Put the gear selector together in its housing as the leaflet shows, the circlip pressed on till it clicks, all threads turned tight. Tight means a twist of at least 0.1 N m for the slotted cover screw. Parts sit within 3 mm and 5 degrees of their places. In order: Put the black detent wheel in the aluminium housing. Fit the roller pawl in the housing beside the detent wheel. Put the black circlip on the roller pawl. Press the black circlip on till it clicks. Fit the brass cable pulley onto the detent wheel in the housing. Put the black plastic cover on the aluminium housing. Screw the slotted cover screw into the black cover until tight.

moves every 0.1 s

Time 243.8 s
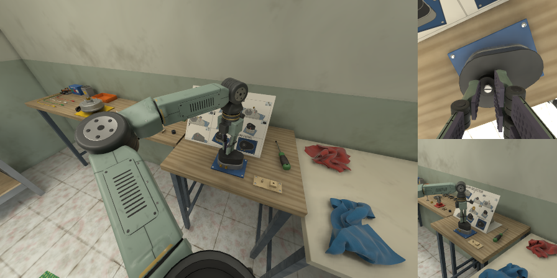C538 R519599362500600500579500439016e445547310

R499500500500440500500e499499499
R500500499500440500500e500497499
R500500499500441500500e500500500
R500500499500441500500e500500500
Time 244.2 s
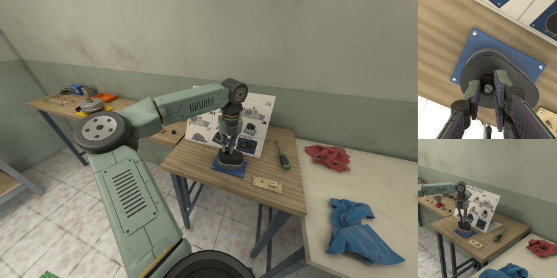C538 R519600361500600500598500520016e445547310

R500500500500441500500e500504502
R500500500500440500500
R501501500500441500500e501501501
R500500499500454500491e500504502
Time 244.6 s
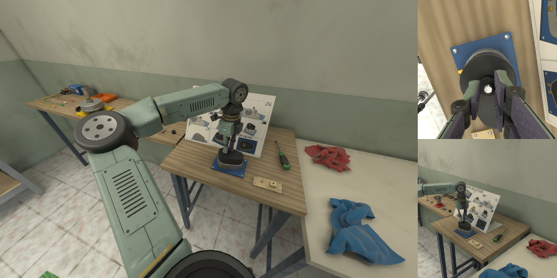C538 R519600361500600500551500586016e445546310

R501501500500476500500
R500500500500493500500
hold
R500500500500500500497
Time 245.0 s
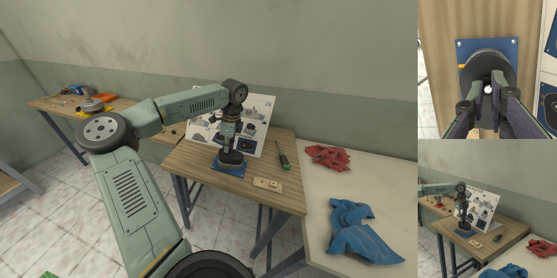C538 R519600361500600500539500592008e445547310

hold
R500500500500514500500
R500500500500537500500
R500500500500553500500
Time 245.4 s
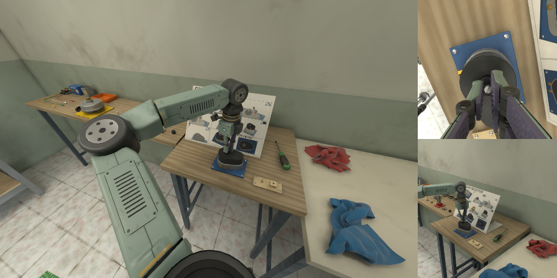C538 R519600361500600500568500573008e445549311

R500500500500559500500
R500500500500559500500
R500500500500560500500
R500500501500560500500e500506502
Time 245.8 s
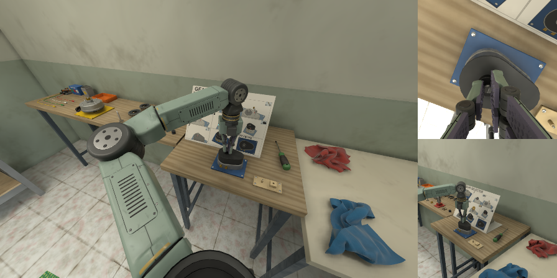C538 R519600362500600501600500496008e445556313

R500500501500560500500
R500500501500560500500e500500500
R500500501500560500500e501495499
R500500501500560500500
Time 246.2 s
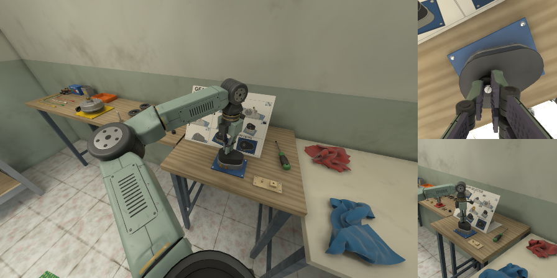C538 R519600362500600500561500421008e445556313

R500500501500560500500e501500501
R500500501500560500500e501498500
R500500501500559500500
R500500501500560500500e501498500
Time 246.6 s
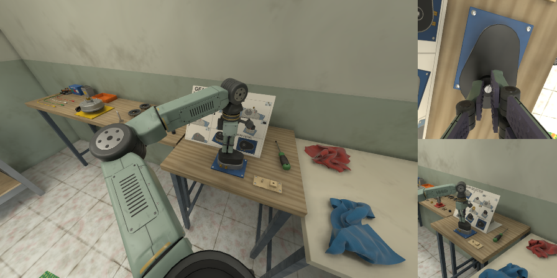C538 R519600362500600499479500402008e445557314

R500500500500560500500
R500500500501560500500e500497499
R500500500500561500500e500497499
R500500500500561500500
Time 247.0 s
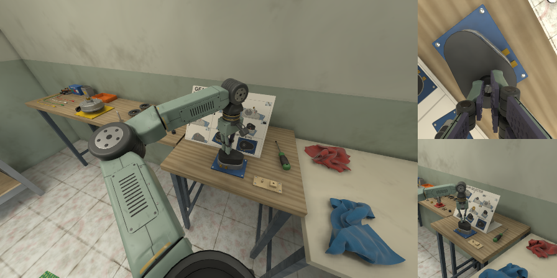C538 R520600362500600500412500453008e445556313

R500500500500560500500e500500500
R500500500500559500500e500497499
R500500500500559500500
R500500500500561500500
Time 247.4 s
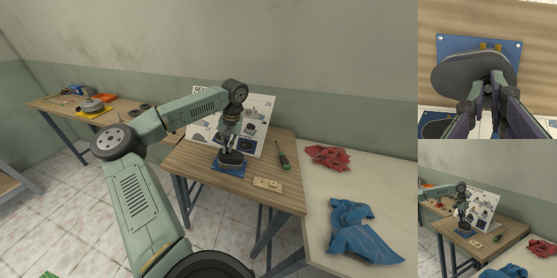C538 R520600361500600500407500536008e445557314

R500500500500560500500
R500500500500548500500
R500500500500524500500
hold
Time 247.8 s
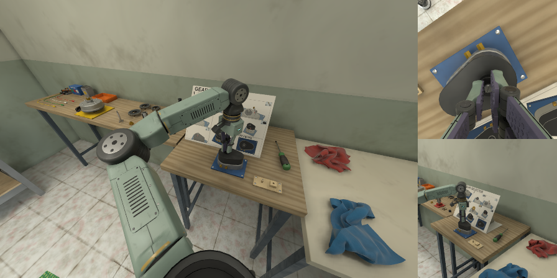C538 R520600361500600500439500579008e445562315

hold
R500500500500500500509
hold
hold
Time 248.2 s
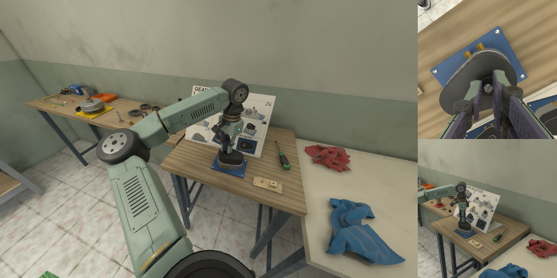C538 R520600361500600500439500579016e445562315

hold
R500501500500496500500
R500500500500475500500
R500500501500452500500
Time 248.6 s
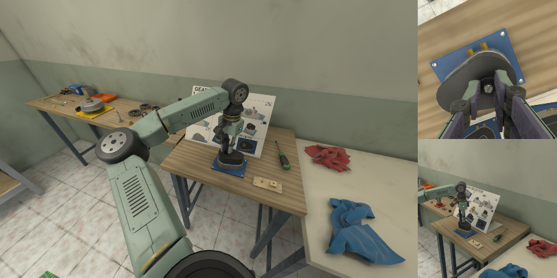C538 R520600361500600500423500563017e445561315

R500500501500440500500
R500500500500438500500e500482494
R500500501500438500500
R500500501500438500500
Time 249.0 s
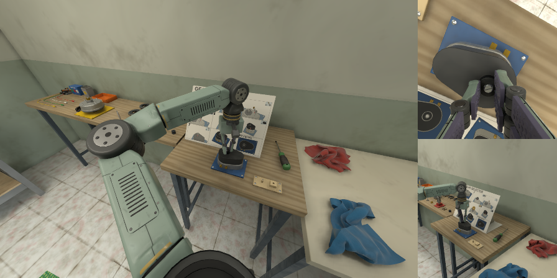C538 R520600362500600500402499479017e445554313

R500500501500439500500
R500500500500438499500
R499500501500438500500e500487494
R499500500500438500500e500494497
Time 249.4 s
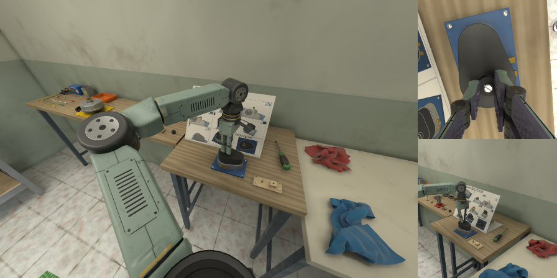C538 R519600362500600499455499411017e446547310

R500500500500438500500e499500499
R499500500500438500500e499501500
R499500500500439500500e499497498
R499500500500437500500e499500499
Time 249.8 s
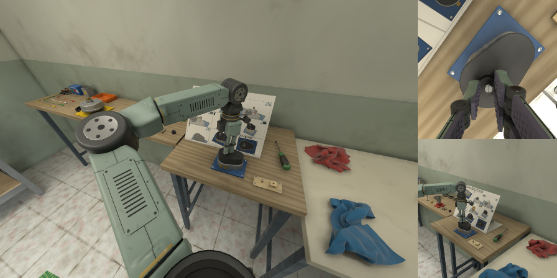C538 R519600362500600500542500409017e446547310

R499500500500439500500e500499499
R500500500500439500500e499503501
R500499499500437500500
R500500499500437500500e500501500
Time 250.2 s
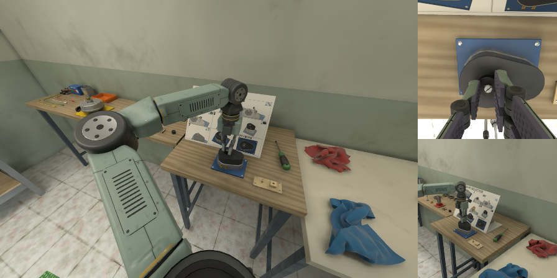C538 R519600362500600500597500476017e445546309

R500500499500438501500e500499499
R500501499500439500500e500504502
R500499500500438500500e500499500
R500500500500437500500e500504502
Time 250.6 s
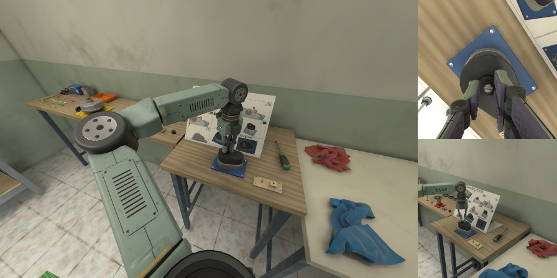C538 R519600362500600500580500561017e445547310

R501500500500438500500e501498500
R501500499500437500500e500500500
R500500499500439500500e501499500
R500501500500443500490
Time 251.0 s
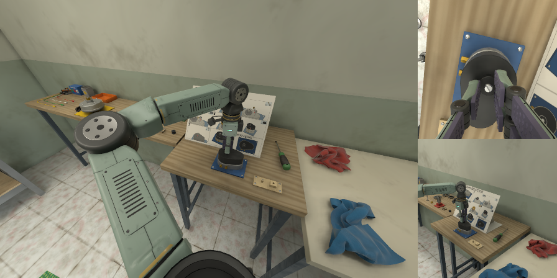C538 R519600361500600500503500600017e446547310

R500501500500463500500
R500500500500485500500
hold
hold
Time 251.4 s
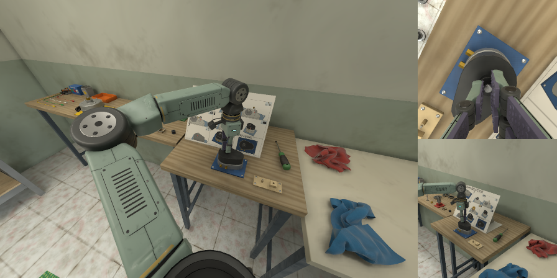C538 R519600361500600500480500598008e446544309

hold
R500500500500504500497
R500500500500525500500
R500500500500548500500e497518507
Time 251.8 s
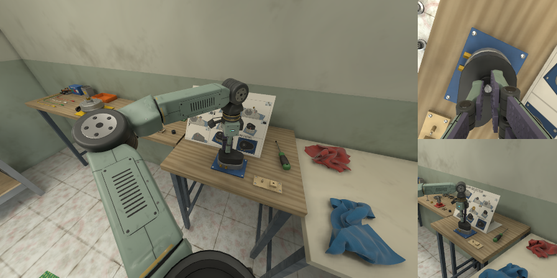C538 R519600361500600500504500600008e446545309

R499500500500560500500
R499500500500561500500
R499500501500563500500
R500500501500562500500
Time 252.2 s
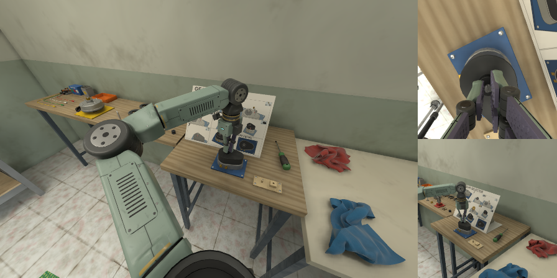C538 R519600361500600500580500560008e445553312

R500500501500563500500
R500500501500562500500e500503501
R500500501500562500500
R500500501500561500500e500497499
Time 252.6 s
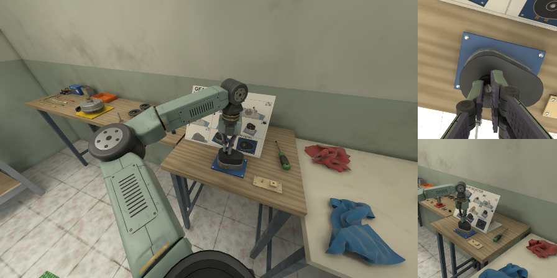C538 R519600362500600500597500476008e445557313

R500500501500563500500e500497499
R500500501500563500500
R500500501500562500500e500499500
R500500501500561500500
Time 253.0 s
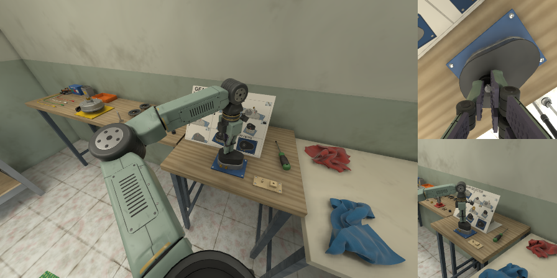C538 R519600362500600500540500409008e445557313

R501500501500562500500e500497499
R501500500500561500500e500498499
R501500500500563500500e500501500
R500500500500562500500e500498499
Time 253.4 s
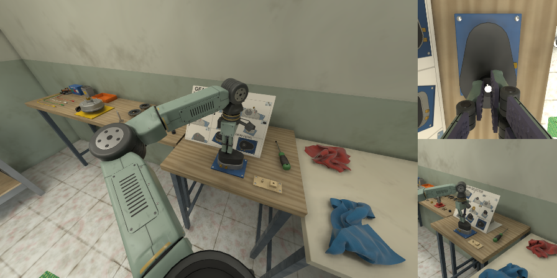C538 R520600362500600500454500411007e445556313

R500500500500562500500
R500500500500562500500e500499500
R500500500500562500500e500497499
R500500500500562500500
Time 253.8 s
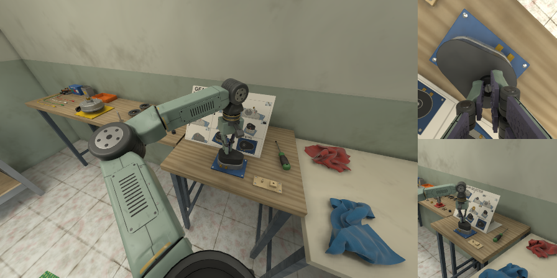C538 R520600362500600500402500479007e445556313

R500500500500563500500e500497499
R500500500500563500500
R500500500500563500500
R500500500500557500500
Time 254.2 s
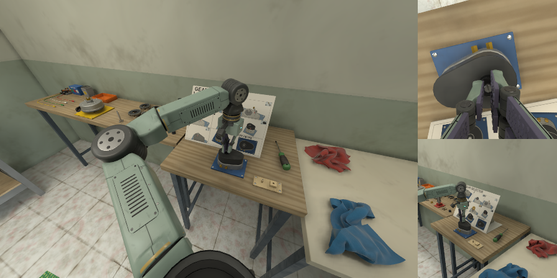C538 R520600361500600500423500564007e445558314

R500500500500537500500
hold
hold
hold
R500500500500500500509
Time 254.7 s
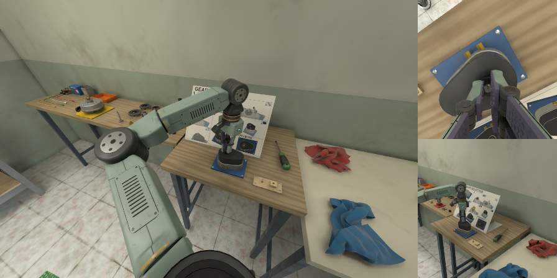C538 R520600361500600500439500579007e445561315

hold
hold
hold
hold
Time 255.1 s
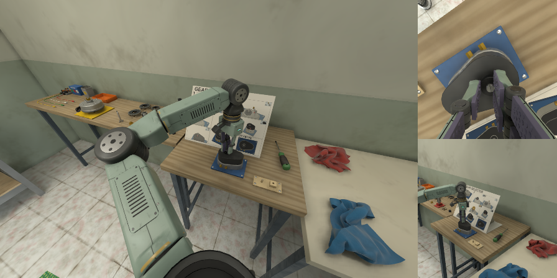C538 R520600361500600500439500579016e445560315

R499501502
R500501501500487500500e500493498
R500500500500463500500
R500500500500445500500
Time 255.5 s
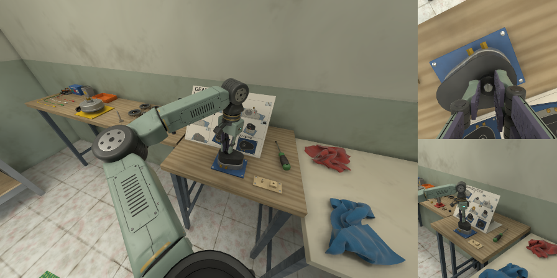C538 R520600361500600500422500563017e445558314

R500500501500439500500
R500500501500438500500
R500500501500438500500
R500500501500438500500
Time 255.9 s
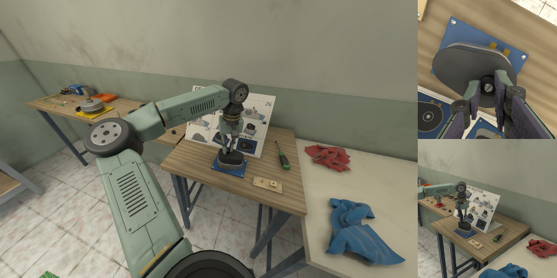C538 R520600362500600500402500480017e445551312

R499500501500438500500
R499500500500438499500e500493496
R499500500500439499500e500497498
R500500500500438500500e499503501
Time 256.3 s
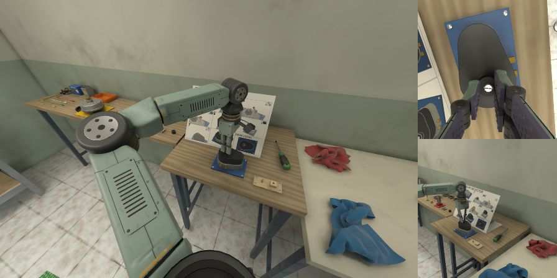C538 R519600362500600500455500411017e446547310

R500500500500439500500
R500500500500438500500e499502500
R498500500500438500500e499500499
R499500500500438500500e499505501
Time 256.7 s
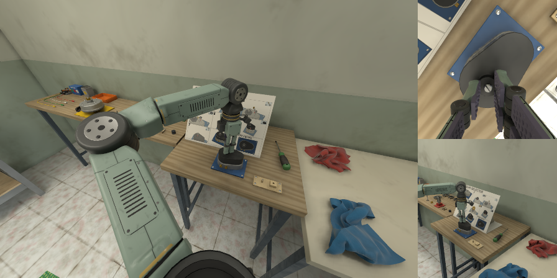C538 R519600362500600500540500409017e446547310

R499500500500438500500e500499499
R500500499500439500500e500499500
R500500499500438500500e500497499
R500500499500438500500e500501501
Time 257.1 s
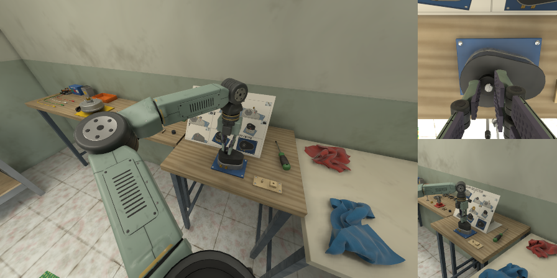C538 R519600362500600500597500474017e445547310

R500500500500438500500e499502500
R500500500500439500500e501497499
R500501499500438500500e500500500
R500501499500452500483
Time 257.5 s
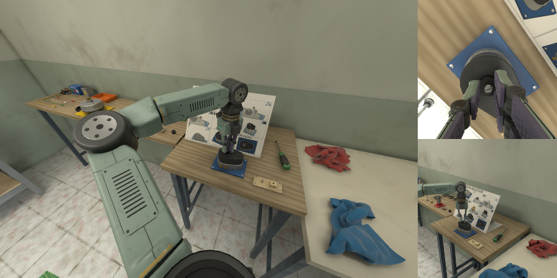C538 R519600361500600500581500559017e445547310

R501501500500475500500
R501501500500493500500
hold
R500500500
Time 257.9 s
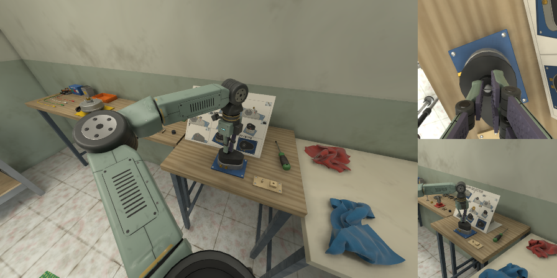C538 R519600361500600500566500575009e445546309

hold
hold
hold
R500500500500513500500
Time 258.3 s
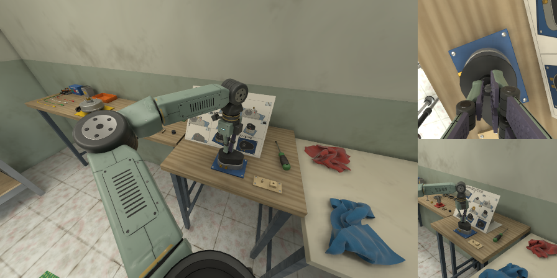C538 R519600361500600500566500575007e445546309

R500500501500537500500
R500500501500555500500e498519507
R500500501500561500500
R500500501500562500500
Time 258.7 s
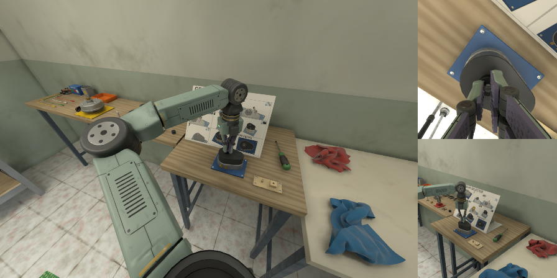C538 R519600361500600500598500518007e445552312

R500500501500562500500
R500500501500562500500e500508503
R500500501500561500500e500502501
R501500501501562500500e500503501
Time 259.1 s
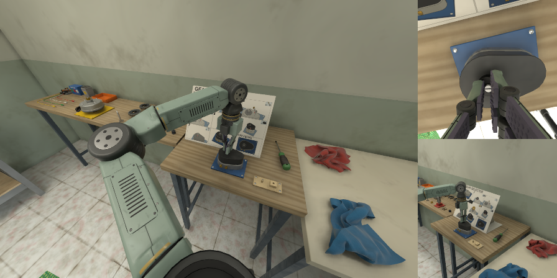C538 R519600362500600500576500435007e445556313

R501500501500563500500e500498499
R501500501500562500500
R501500500500562500500e500497499
R500500500500561499500e500497499
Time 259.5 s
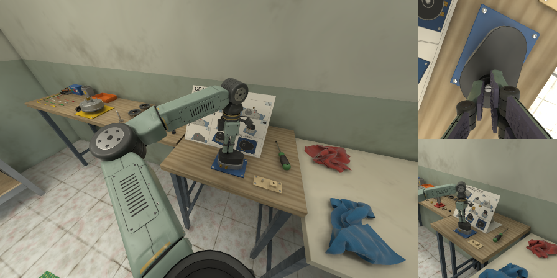C538 R519600362500600500496500400007e445556313

R500500500500561500500
R500500500500563500500e500499500
R500500500500562500500
R500500500500562500500e500498499
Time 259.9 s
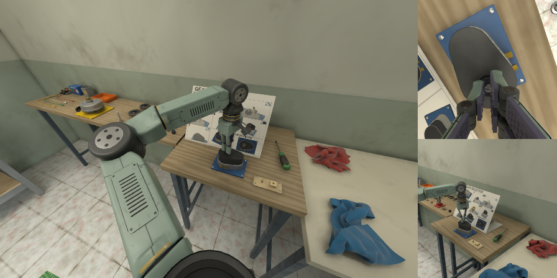C538 R520600362500600500427500432006e445556313

R500500500500563500500e500497499
R500500500500552500500
R500500500500535500500
R499500500500522500500
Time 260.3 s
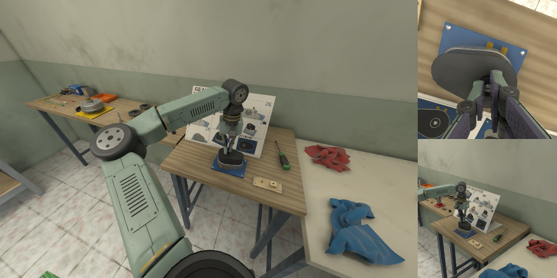C538 R520600362500600500400500508006e445557314

R499500500500518500500
R499500500500517500500e500498499
R500500500500516500500e501490497
R500500500500513500500e500489496
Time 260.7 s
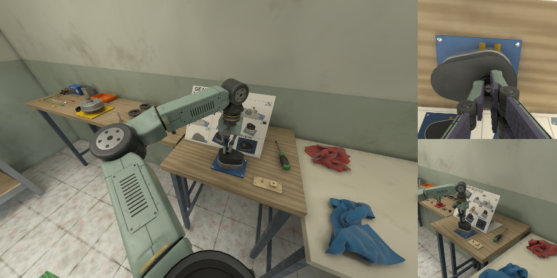C538 R520600361500600500406500533006e445556313

hold
hold
hold
R499500500500506500500
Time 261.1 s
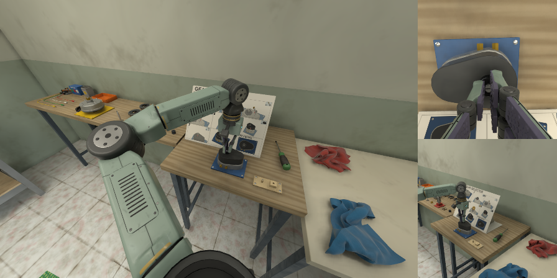C538 R520600361500600500408500538006e445555313

R499500500500511500500
R500500500500513500500
R500500500500512500500
R500500500500508500500
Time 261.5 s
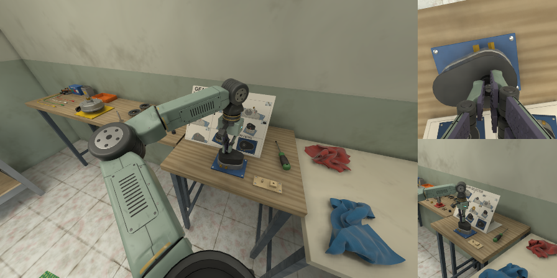C538 R520600361500600500415500553006e445556313

hold
hold
R499500501500504500500
R499500501500508500500
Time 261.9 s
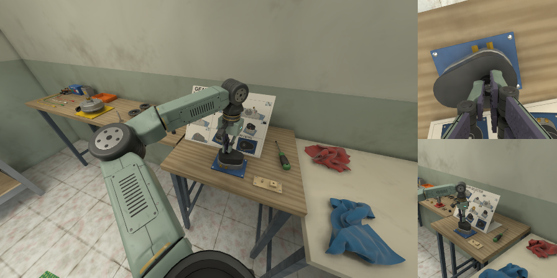C538 R520600361500600500417500556006e445557313

R500500501500507501500
hold
hold
R499500501500500500524
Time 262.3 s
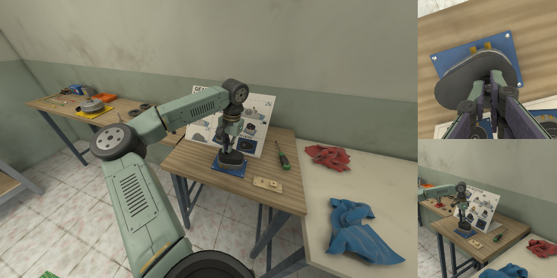C538 R520600361500600500421500561006e445557314

hold
hold
hold
R498501502
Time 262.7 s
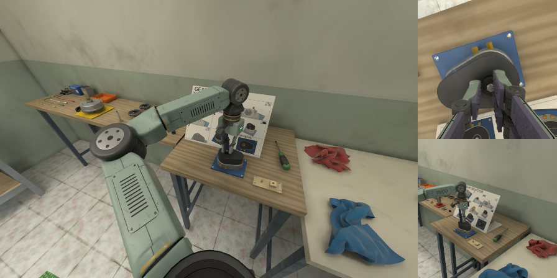C538 R520600361500600500421500562020e445557314

hold
R500500500
R501495499
R500490500
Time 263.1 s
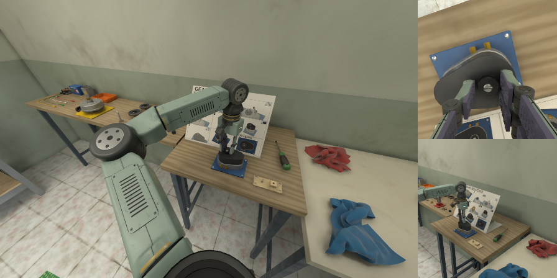C538 R520599361500600500421500561030e445557314

R500483499502500500500
R500477498506500499500
R499475494512500498500
R498475491518500497530
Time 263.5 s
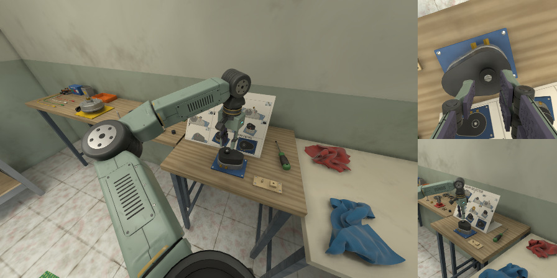C538 R519591360501600509421496561030e443553310

R497472484522500496500
R496468478523500496500
R495465473519500496500
R495466473512500498500
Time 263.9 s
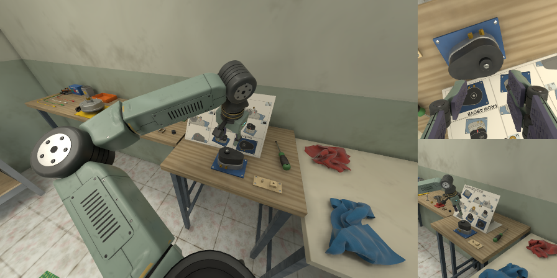C538 R518578352506592539420481557054e433548298

R497475480506500499500
R498484487503500499500
R499493494
R499498498
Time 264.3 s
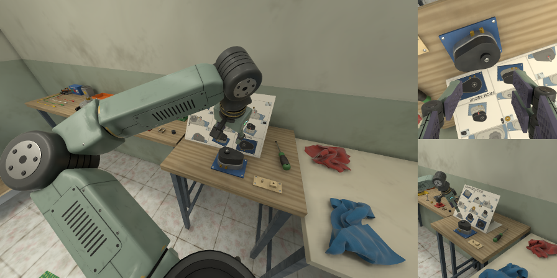C538 R517570345507589546420478556060e431546293

R500500500
hold
hold
hold
